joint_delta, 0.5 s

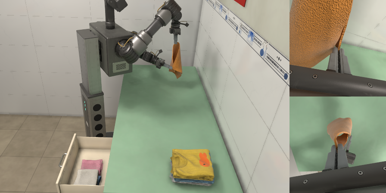R joints 130 0 -118 81 -71 39 6, 558 -54 1176, 9 -4 -100, -31 -95 1, 3. L joints 68 19 -108 116 24 -49 -103, 512 -91 985, 64 -72 -28, -68 -69 23, 2. Torso joints 759. Base. Camera -548 -1575 1838, 41 74 -53, 88 -47 3

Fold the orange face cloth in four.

R507483468483493528687497 L539507500536395460591498 T499 B500500500
